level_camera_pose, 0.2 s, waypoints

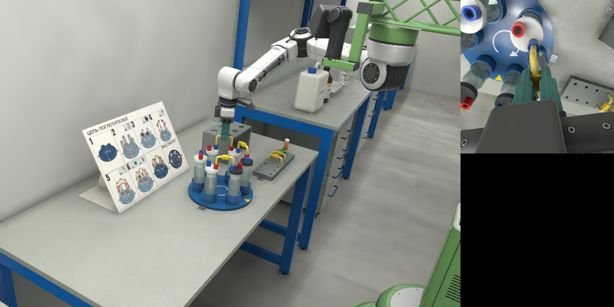R 35 579 1386, 0 100 0, -3 0 100, 12. Base. Camera 1583, 4 42 90, 100 -10 0
R509645597500600500497500600012 B500500500

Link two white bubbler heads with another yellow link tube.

R509646597500600500498500600008
